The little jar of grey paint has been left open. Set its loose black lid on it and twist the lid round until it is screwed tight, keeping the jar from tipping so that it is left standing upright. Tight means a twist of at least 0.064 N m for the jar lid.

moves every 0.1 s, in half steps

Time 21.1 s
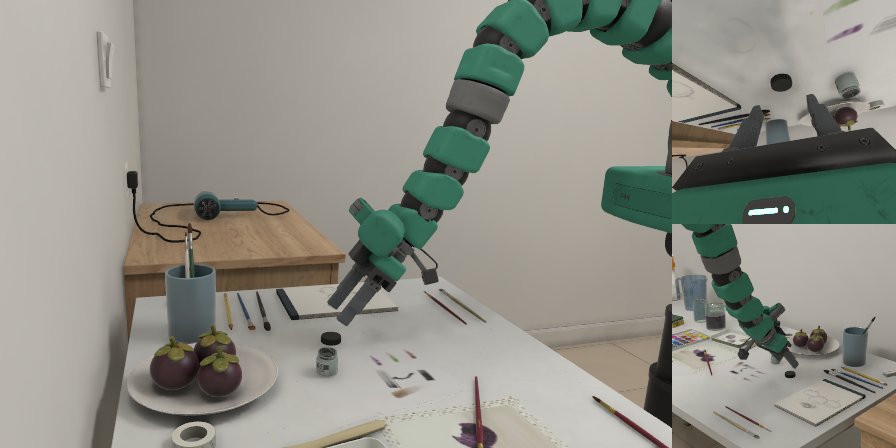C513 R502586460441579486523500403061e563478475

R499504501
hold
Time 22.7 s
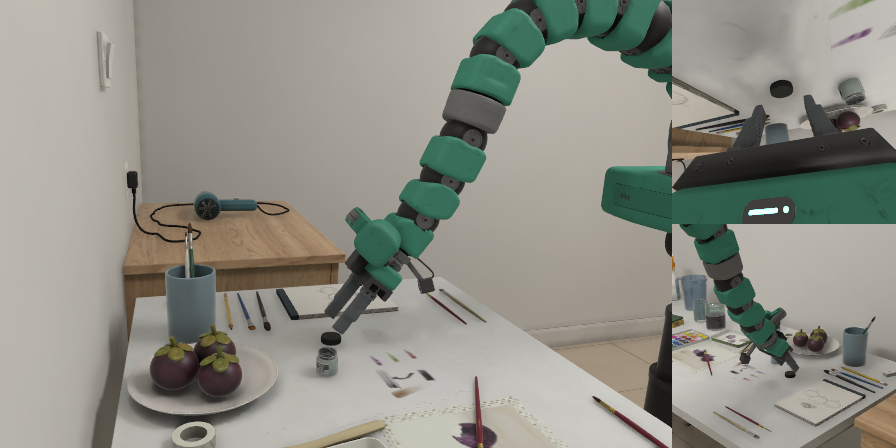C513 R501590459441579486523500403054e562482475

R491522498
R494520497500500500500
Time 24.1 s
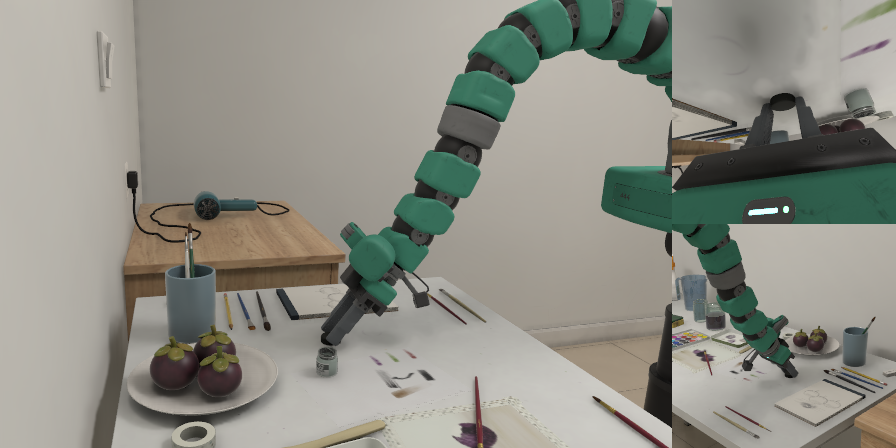C513 R499596459441579486523500403032e560488474

R501492499499500501490
R501472496
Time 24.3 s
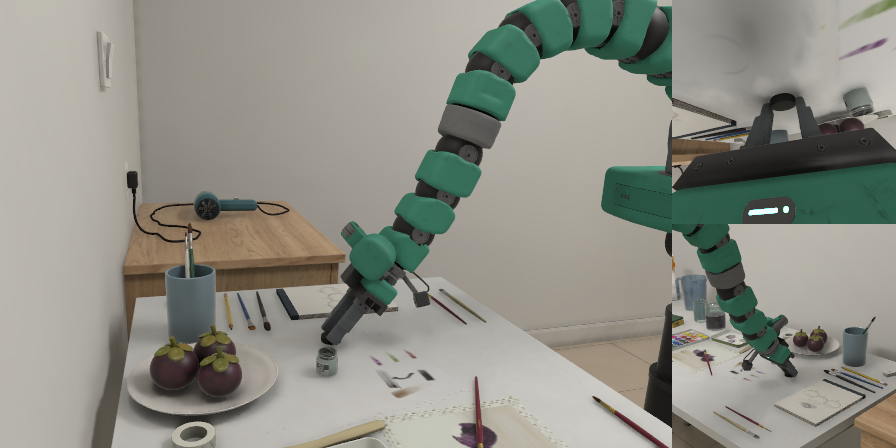C513 R499595459440579486523499403032e560488474

R501452487
R500442470501496499500
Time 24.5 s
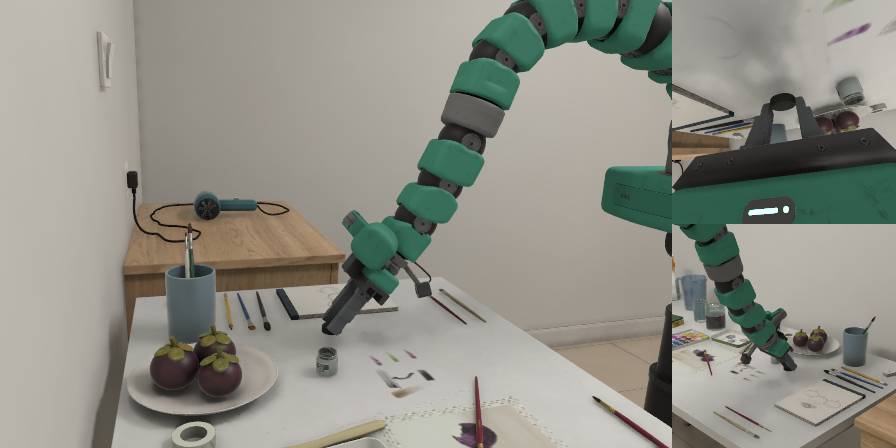C513 R499589457440579485523500403032e561483474

R497442451501494499500
R496450428500490500500
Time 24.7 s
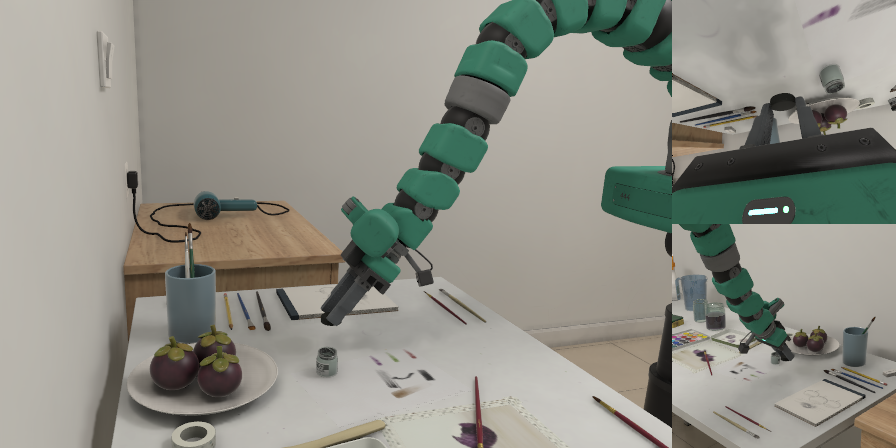C513 R499583450441579484526500403032e562478470

R495464414500488500500
R497480418500488500500
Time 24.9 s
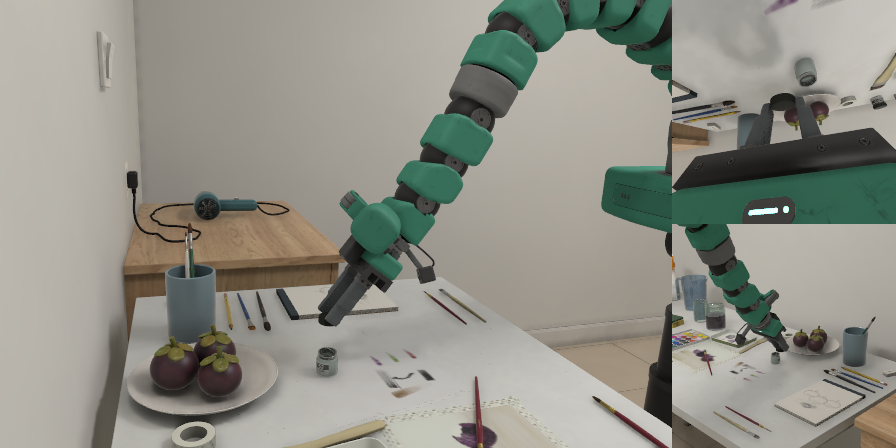C513 R498580440442579482530500405032e564475463

R497496435499490501500
R498504455499492501500
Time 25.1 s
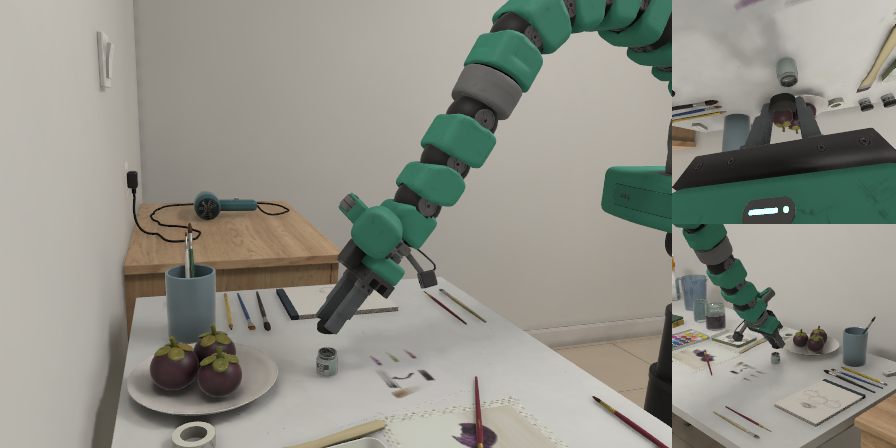C513 R498581434442579480533500406032e564476459

R499508475499494501500
R500508492
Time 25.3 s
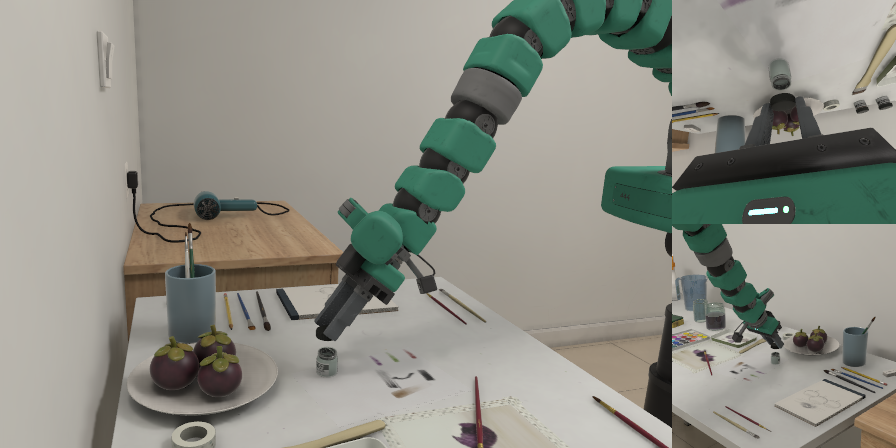C513 R498582432443579478535500406032e564478458

R501506496
hold
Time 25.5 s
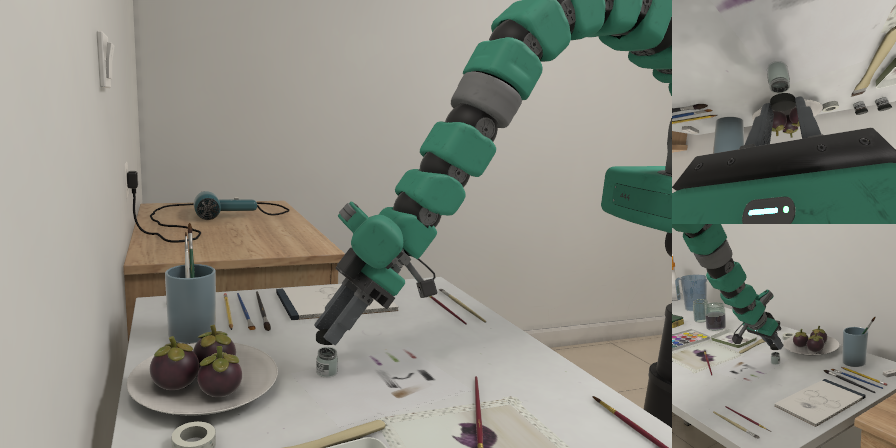C513 R498583432442579478535500406032e564479457

hold
hold
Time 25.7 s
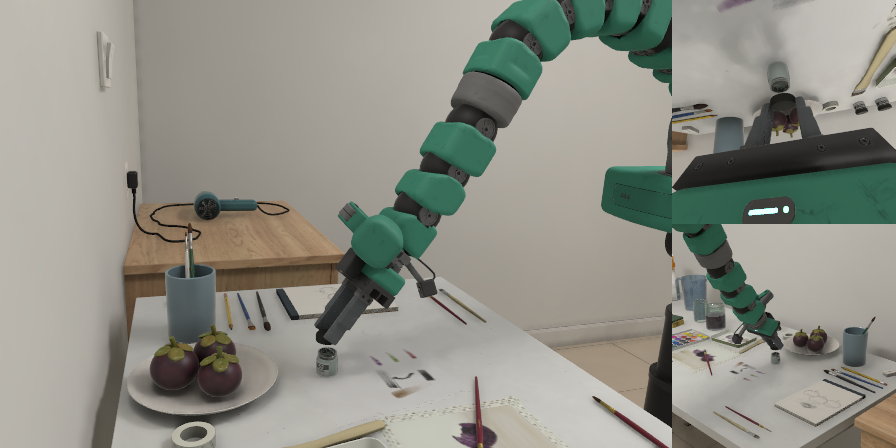C513 R498583432442579478535500406032e564479458

hold
hold
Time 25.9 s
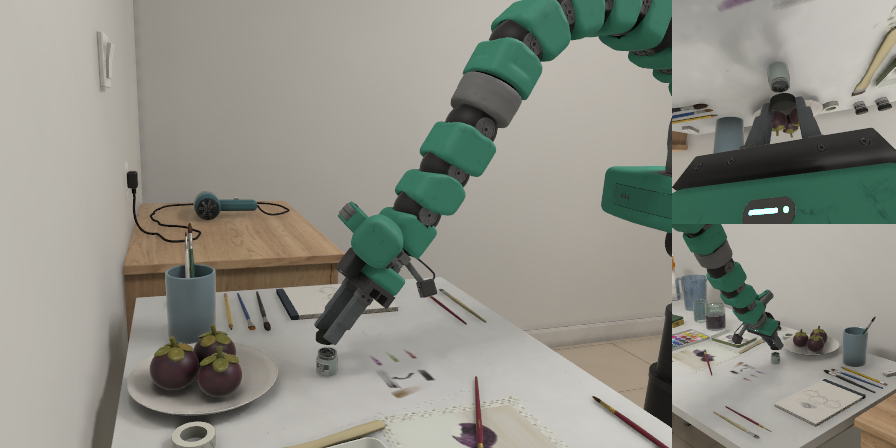C513 R498583432442579478535500406032e564479458

R501498501
R501502501
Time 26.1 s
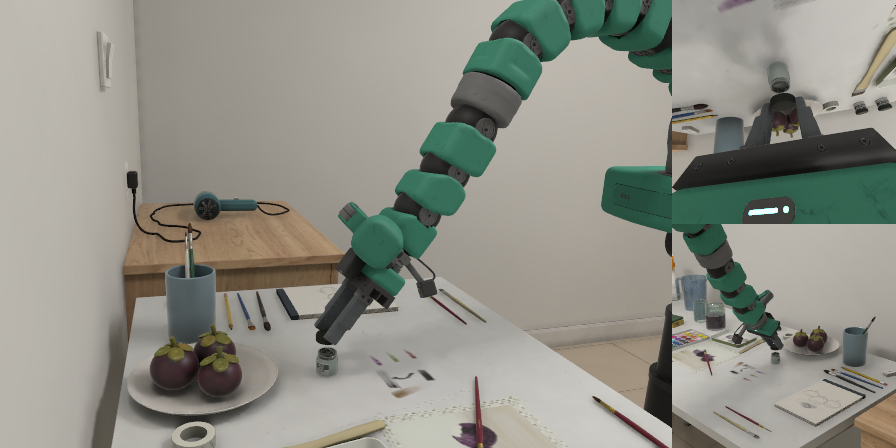C513 R498583432442579478535500406032e564479458

R503506500
R503508500
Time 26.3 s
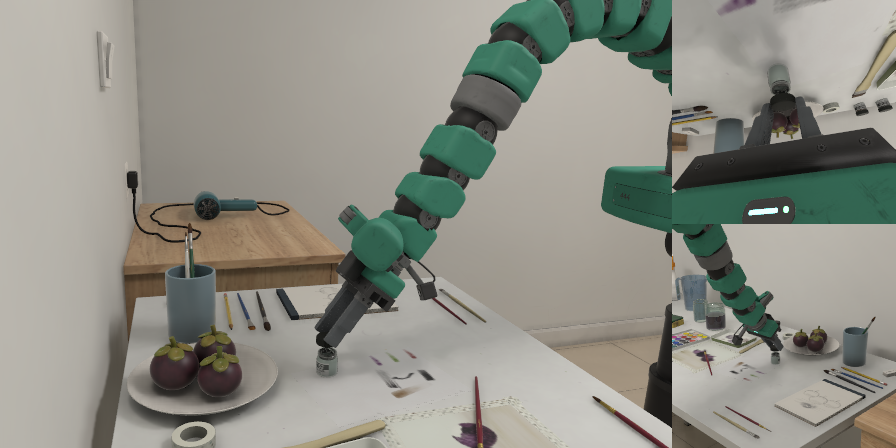C513 R498584432442579478535500406032e564480457

R503508503
R503508503
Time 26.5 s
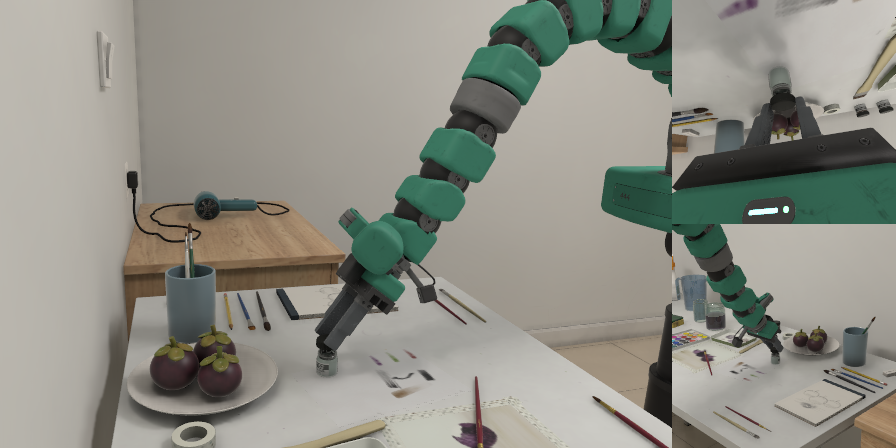C513 R498585432442579478535500406032e564481458

R503508500
R503508500
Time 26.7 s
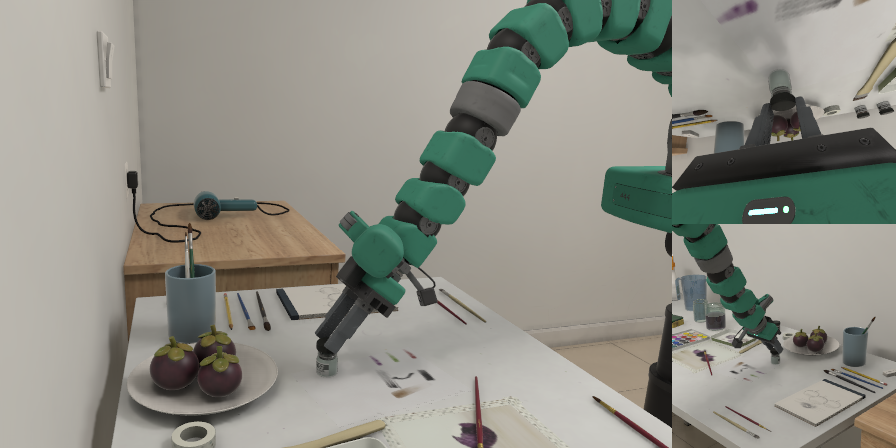C513 R498586432442579478535500406032e563482457

R501508501
R501506501
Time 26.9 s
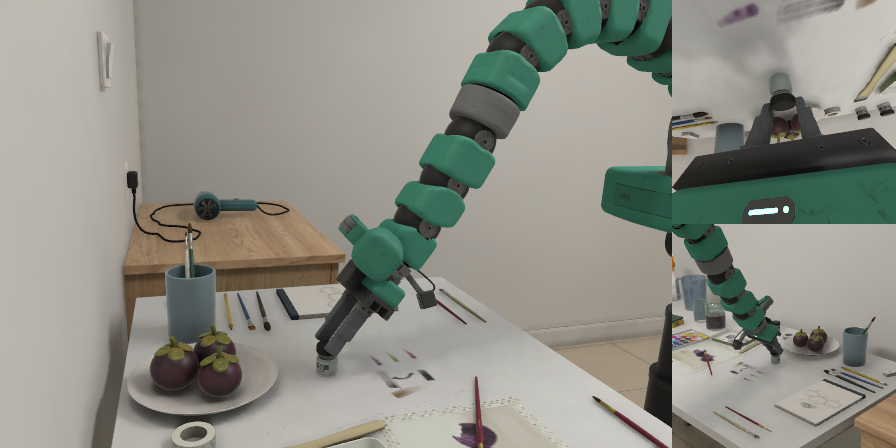C513 R498587432442579478535500406032e563483457

R501506501
R501504501
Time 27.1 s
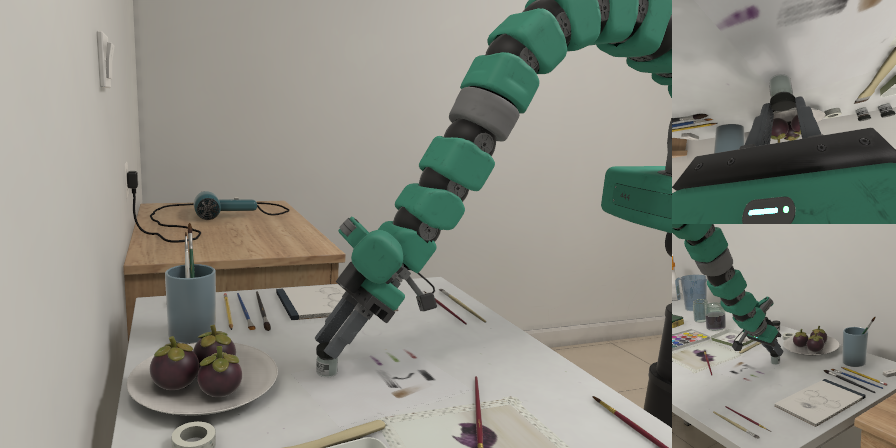C513 R498588432442579478535500406032e563484457

R501504501
R503504500
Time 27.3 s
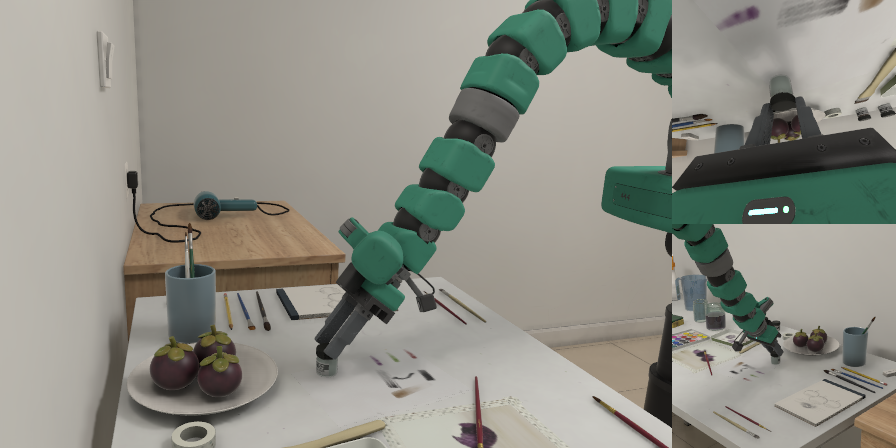C513 R498588432442579478535500406032e563484457

R500498500500500500500
R501498501
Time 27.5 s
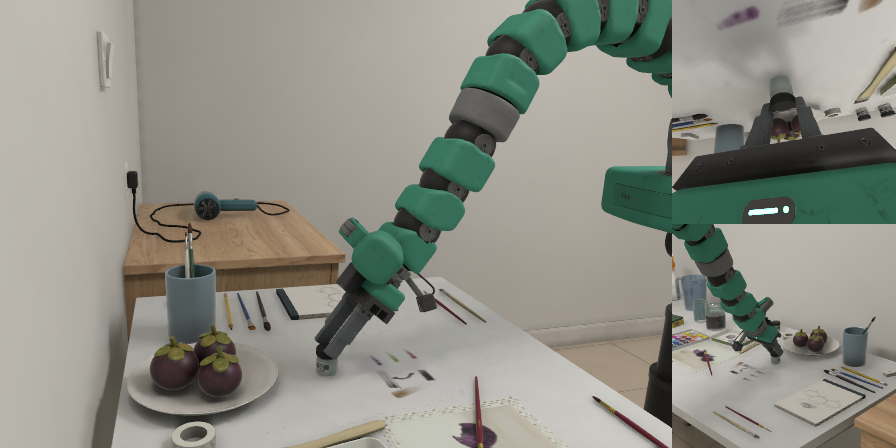C513 R498588432442579478535500406032e563484457

hold
hold
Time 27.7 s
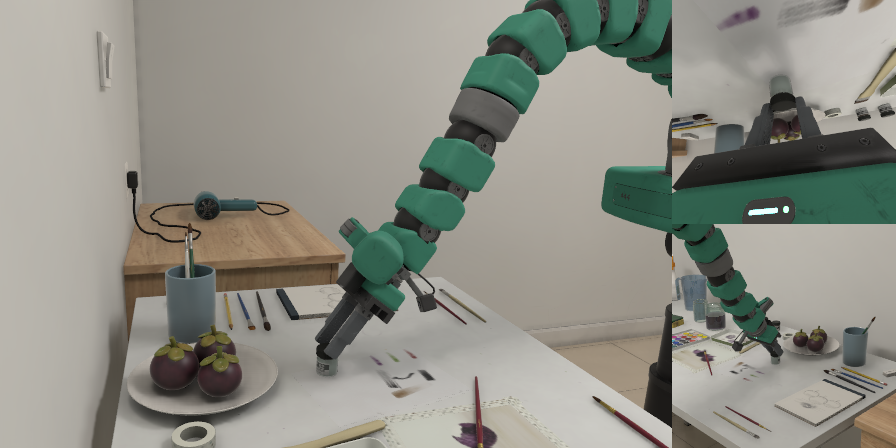C513 R498588432442578478535500406032e563484457

hold
hold
